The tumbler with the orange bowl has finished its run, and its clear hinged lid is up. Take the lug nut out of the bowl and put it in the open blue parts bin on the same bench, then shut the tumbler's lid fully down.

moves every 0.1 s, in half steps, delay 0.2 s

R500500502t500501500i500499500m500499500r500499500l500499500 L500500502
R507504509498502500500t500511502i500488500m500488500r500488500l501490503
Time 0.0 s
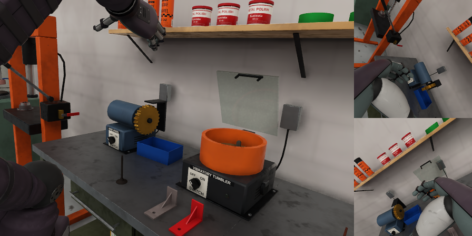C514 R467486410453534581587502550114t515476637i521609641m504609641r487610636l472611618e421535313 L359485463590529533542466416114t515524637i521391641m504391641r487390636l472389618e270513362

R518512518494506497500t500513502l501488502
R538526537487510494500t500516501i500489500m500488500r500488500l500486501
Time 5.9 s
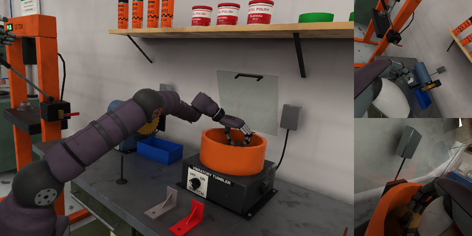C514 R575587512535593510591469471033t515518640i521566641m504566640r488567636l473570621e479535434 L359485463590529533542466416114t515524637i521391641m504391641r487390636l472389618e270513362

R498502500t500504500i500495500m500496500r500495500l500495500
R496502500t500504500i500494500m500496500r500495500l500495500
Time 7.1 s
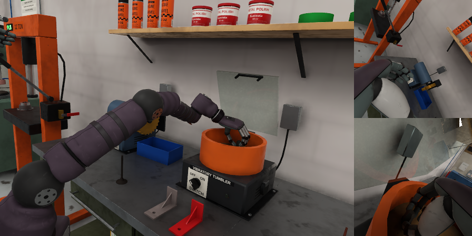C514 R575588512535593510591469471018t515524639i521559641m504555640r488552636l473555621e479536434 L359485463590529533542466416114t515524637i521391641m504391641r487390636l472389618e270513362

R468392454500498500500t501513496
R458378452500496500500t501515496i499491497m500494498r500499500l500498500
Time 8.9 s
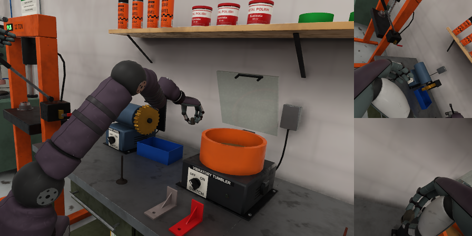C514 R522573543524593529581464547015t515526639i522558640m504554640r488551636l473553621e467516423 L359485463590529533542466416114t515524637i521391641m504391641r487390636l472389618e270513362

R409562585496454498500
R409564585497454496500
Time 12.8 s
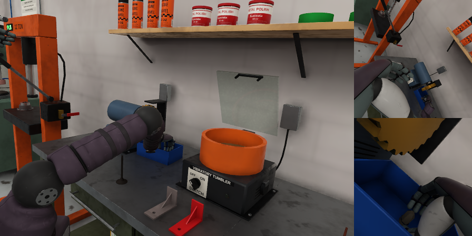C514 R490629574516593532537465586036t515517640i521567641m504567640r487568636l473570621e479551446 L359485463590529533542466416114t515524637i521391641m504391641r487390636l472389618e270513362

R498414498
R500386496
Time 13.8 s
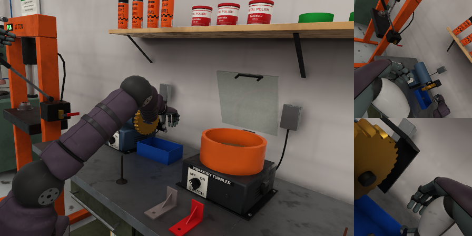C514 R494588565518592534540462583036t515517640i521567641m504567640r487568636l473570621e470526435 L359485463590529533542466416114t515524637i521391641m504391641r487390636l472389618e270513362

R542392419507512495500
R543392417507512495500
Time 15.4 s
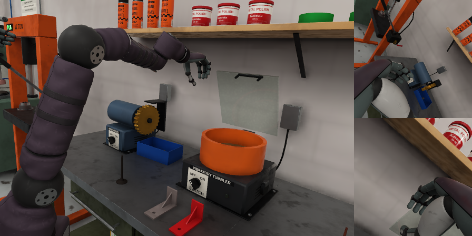C514 R524518514537583542554444563036t515517640i521567641m504567640r487568636l473570621e446497392 L359485463590529533542466416114t515524637i521391641m504391641r487390636l472389618e270513362

R588446523504506499500
R581470542502504498500
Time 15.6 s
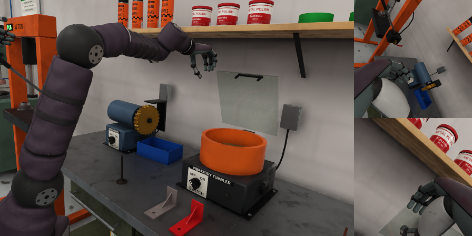C514 R530510510539582543555442560036t515517640i521567641m504567640r487568636l473570621e446497391 L359485463590529533542466416114t515524637i521391641m504391641r487390636l472389618e270513362

R565486546
R544494536
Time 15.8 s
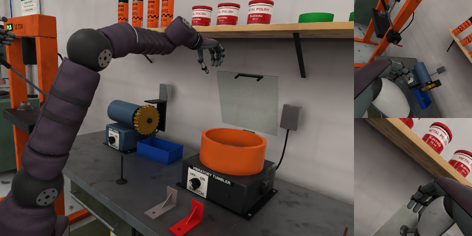C514 R537505512540581543556441559036t515517640i521567641m504567640r487568636l473570621e450499396 L359485463590529533542466416114t515524637i521391641m504391641r487390636l472389618e270513362

hold
hold
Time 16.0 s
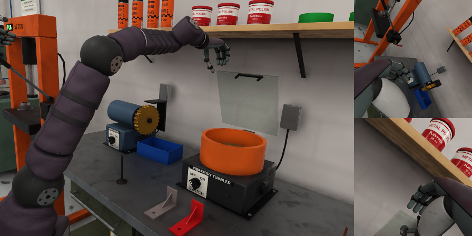C514 R542505516540581543556441558036t515517640i521567641m504567640r487568636l473570621e454502402 L359485463590529533542466416114t515524637i521391641m504391641r487390636l472389618e270513362

hold
hold
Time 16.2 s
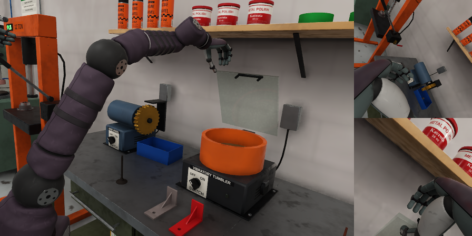C514 R544505518541581542556441558036t515517640i521567641m504567640r487568636l473570621e457503405 L359485463590529533542466416114t515524637i521391641m504391641r487390636l472389618e270513362

hold
R503516504t500494500i500506500m500506500r500506500l500506500
R509536511t500483500i500518500m500518500r500514500l500515500
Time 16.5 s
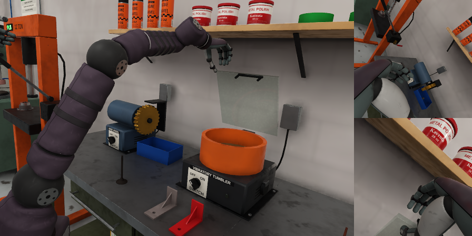C514 R544505518541581543556441558036t515517640i521567641m504567640r487568636l473570621e457503406 L359485463590529533542466416114t515524637i521391641m504391641r487390636l472389618e270513362

R510560513t500482500i500518500m500518500r500514500l500516500
R507574511r500512500l500512499
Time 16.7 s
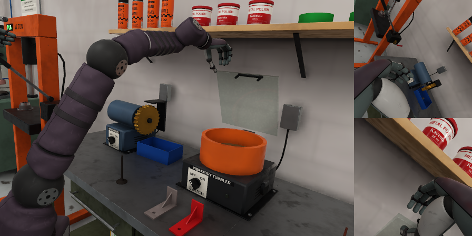C514 R544505518541581543556441558039t515515640i521569641m504569641r487570636l473572621e457503406 L359485463590529533542466416114t515524637i521391641m504391641r487390636l472389618e270513362

R489574491
R468566468498500502500
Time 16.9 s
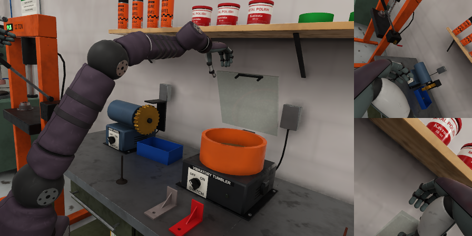C514 R546509520541581543556441558067t515502640i521583641m503583641r487581636l473584621e457504406 L359485463590529533542466416114t515524637i521391641m504391641r487390636l472389618e270513362

R445560443495500505500l500501500
R431562427493500507500
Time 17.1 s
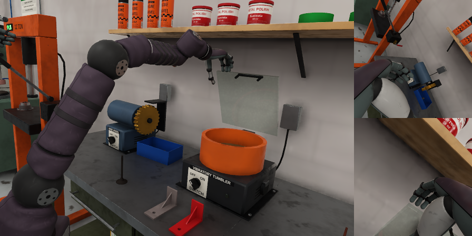C514 R546516520541581542556441558074t515498640i521586641m503587640r487586636l473589621e457503405 L359485463590529533542466416114t515524637i521391641m504391641r487390636l472389618e270513362

R423570420491500509500
R424580418491500511500
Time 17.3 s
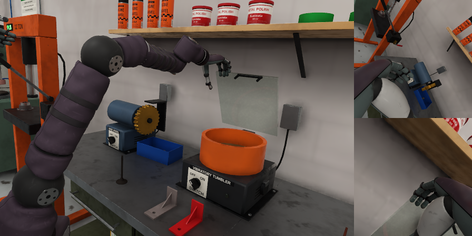C514 R543520518541581542556441558074t515497640i521586641m503587640r487587636l473591620e454501400 L359485463590529533542466416114t515524637i521391641m504391641r487390636l472389618e270513362

R427592424489500511500m501499500r500500499
R432600431489500511500i499500500
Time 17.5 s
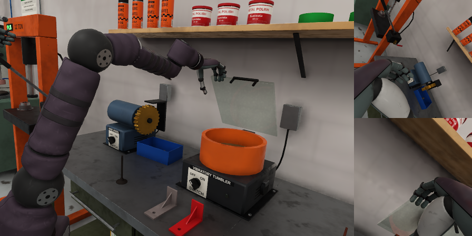C514 R538525512539582541557443559075t515497640i521587641m503588641r487588636l473590620e449498393 L359485463590529533542466416114t515524637i521391641m504391641r487390636l472389618e270513362

R439610440489500511500
R448616447491500511500
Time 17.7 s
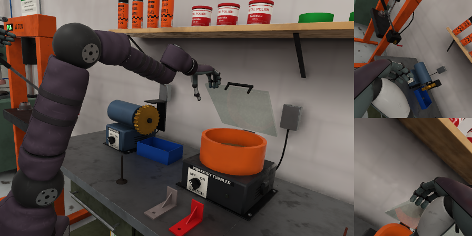C514 R530533503537585538559447561075t515497640i521587641m504588641r487588636l473590621e444497387 L359485463590529533542466416114t515524637i521391641m504391641r487390636l472389618e270513362

R457614456491498511500r500500501
R466608467491498511500
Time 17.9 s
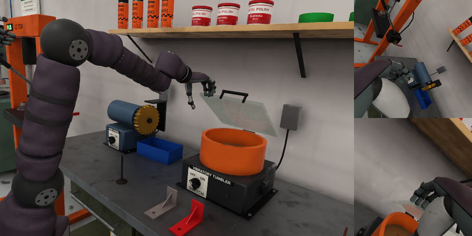C514 R526539499535586536560450562075t515497640i521587641m504588641r487588635l473590621e441496383 L359485463590529533542466416114t515524637i521391641m504391641r487390636l472389618e270513362

R475600477491498509500i501499500
R484590484493500507500m500498500
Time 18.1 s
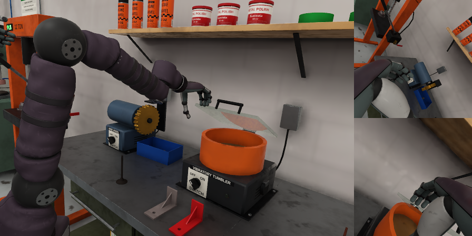C514 R521551494533589533562454564075t515497640i520587641m504588641r487588636l473590621e440496380 L359485463590529533542466416114t515524637i521391641m504391641r487390636l472389618e270513362

R489578489493500507500
R493564491
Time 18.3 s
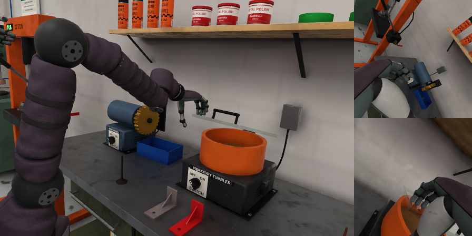C514 R518560492530590531563457565075t515497640i521587641m504588641r487588636l473590621e442497379 L359485463590529533542466416114t515524637i521391641m504391641r487390636l472389618e270513362

R497552496495500505500
R498544498
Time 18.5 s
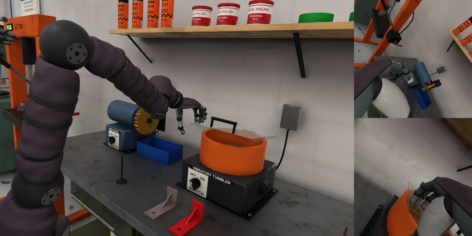C514 R517567491528591529563459566075t515497640i521587641m504587641r487588636l473590621e444497378 L359485463590529533542466416114t515524637i521391641m504391641r487390636l472389618e270513362

R498530498
R498518498498500502500
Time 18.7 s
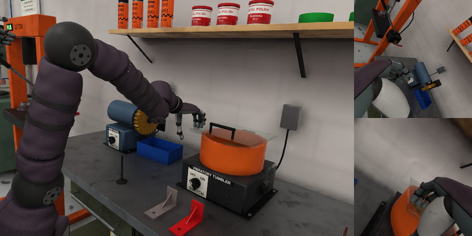C514 R517571490527592528564461566074t515497640i521587641m504587641r487588636l473590621e446498379 L359485463590529533542466416114t515524637i521391641m504391641r487390636l472389618e270513362

hold
Rm499497501
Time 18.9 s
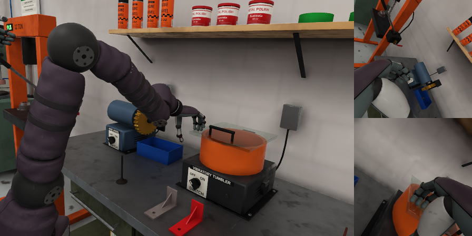C514 R517573490527592528564461566075t515497640i521587641m504587640r487588636l473590621e447498379 L359485463590529533542466416114t515524637i521391641m504391641r487390636l472389618e270513362

Ri499498500
Rm499496501
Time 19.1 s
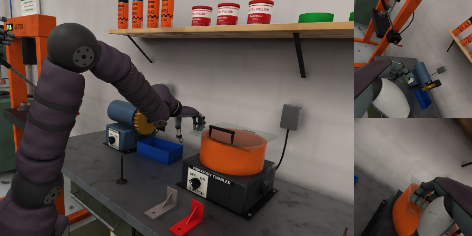C514 R517573490527592528564461566076t515497640i521589641m504589640r487588636l473590621e447498379 L358485463590529533542466416114t515524637i521391641m504391641r487390636l472389618e270513362

R502506500t500487500i500511500m500510502r500512500l500513500
R500492498t500478498i500523500m500519501r500519499l500518499
R500468496i500523499m500523500r500517499e467488504
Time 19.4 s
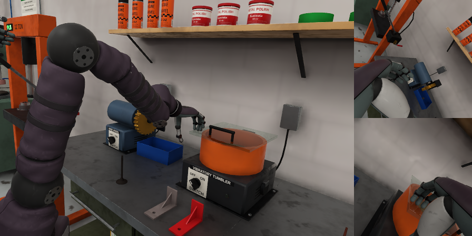C514 R516573490527592528564461566077t515497640i521589641m504589640r487589636l473591621e447498379 L358485463590529533542466416114t515524637i521391641m504391641r487390636l472389618e270513362

R495434491i500509499m500515499r500510500e443482501
R488418484m500504500l500503498e423478500
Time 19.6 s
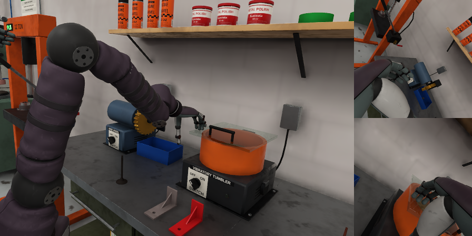C514 R516573490526593527564462567111t515479639i521607641m504604641r487603636l472607620e447498379 L359485463590529533542466416114t515524637i521391641m504391641r487390636l472389618e270513362

R478420479i500498500m500498500r500502500
R475426477i500499500e427488489
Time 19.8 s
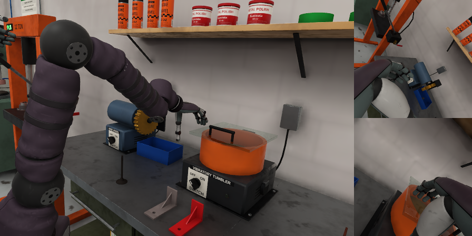C514 R517570489526593527565463567114t515476638i521612640m504612640r487608636l472608620e443497379 L359485463590529533542466416114t515524637i521391641m504391641r487390636l472389618e270513362

R471432472m500498500l500499501e450496467
R462432465e467504443
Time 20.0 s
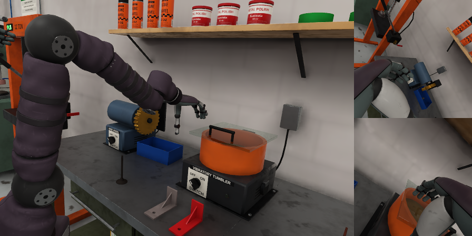C514 R515561487526593527565463567114t515476637i521610640m504611640r487610636l472611618e437495379 L359485463590529533542466416114t515524637i521391641m504391641r487390636l472389618e270513362

R459436459l500500501
R463448461l500501499
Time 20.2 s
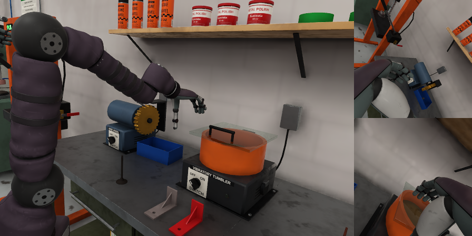C514 R513557486526593527564462567114t515475637i521610640m504610640r487610636l472611618e431495377 L359485463590529533542466416114t515524637i521391641m504391641r487390636l472389618e270513362

R471464470
R484480484
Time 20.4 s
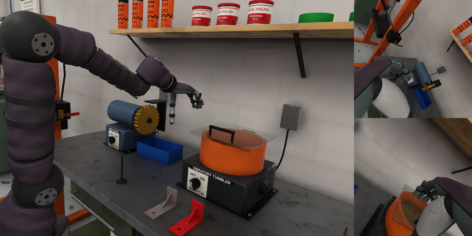C514 R510551483526593527564462567114t515475637i521610640m504610640r487610636l472610619e429495372 L359485463590529533542466416114t515524637i521391641m504391641r487390636l472389618e270513362

hold
R498496498
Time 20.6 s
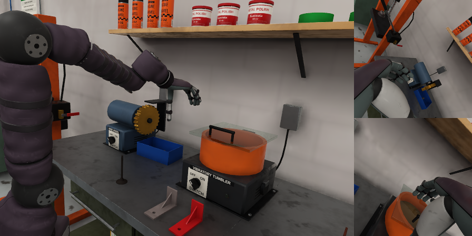C514 R507547480526593527564462567114t515475637i521610640m504610640r487610636l472607620e428496368 L359485463590529533542466416114t515524637i521391641m504391641r487390636l472389618e270513362

hold
hold
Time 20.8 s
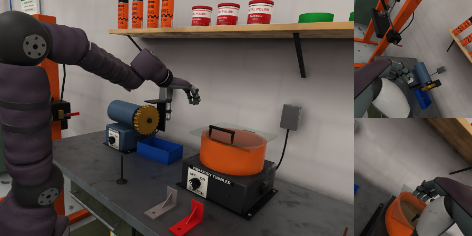C514 R506547479526593527564463567114t515475637i521610640m504610640r487610636l472607620e428496366 L359485463590529533542466416114t515524637i521391641m504391641r487390636l472389618e270513362

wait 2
R500500500
R502500502
hold
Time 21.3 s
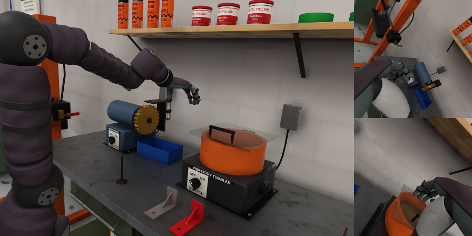C514 R506546479526593527564463567114t515475637i521610640m504610640r487610636l472607620e428496366 L359485463590529533542466416114t515524637i521391641m504391641r487390636l472389618e270513362

hold
R500500500
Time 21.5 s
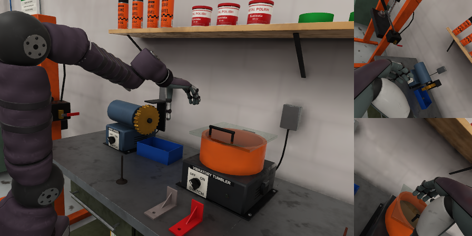C514 R506547479526593527565463567114t515475637i521610640m504610640r487610636l472607620e428496366 L359485463590529533542466416114t515524637i521391641m504391641r487390636l472389618e270513362

hold
hold
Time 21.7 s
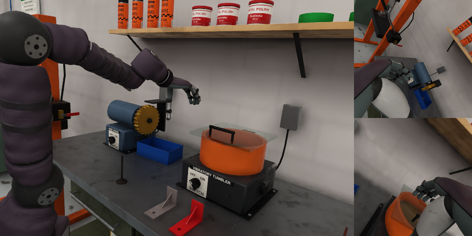C514 R506547479526593527565463567114t515475637i521610640m504610640r487610636l472607620e428496367 L359485463590529533542466416114t515524637i521391641m504391641r487390636l472389618e270513362

hold
hold
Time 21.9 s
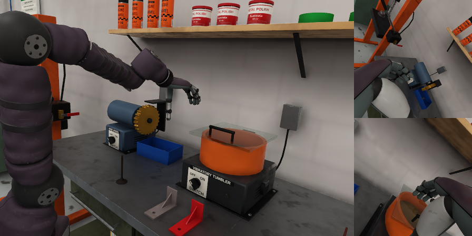C514 R506547479526593527565463567114t515475637i521610640m504610640r487610636l472607620e428496367 L359485463590529533542466416114t515524637i521391641m504391641r487390636l472389618e270513362

hold
hold
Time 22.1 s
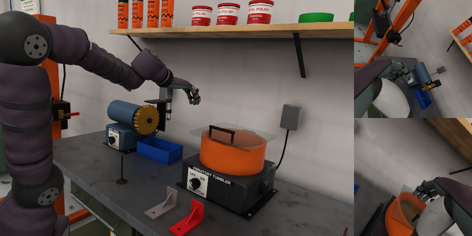C514 R506547479526593527565463567114t515475637i521610640m504610640r487610636l472607620e428496367 L359485463590529533542466416114t515524637i521391641m504391641r487390636l472389618e270513362

hold
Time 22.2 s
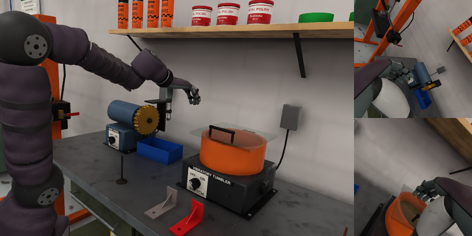C514 R506547479526593527564463567114t515475637i521610640m504610640r487610636l472607620e428496367 L359485463590529533542466416114t515524637i521391641m504391641r487390636l472389618e270513362

hold
hold
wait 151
done
